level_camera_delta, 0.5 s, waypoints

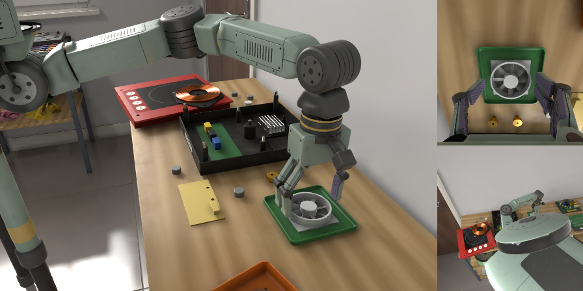R 153 403 501, 0 100 0, -96 0 -29, 94. Base. Camera 441, -2 50 87, 100 3 0

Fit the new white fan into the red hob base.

R499509500499499500480 B500500500
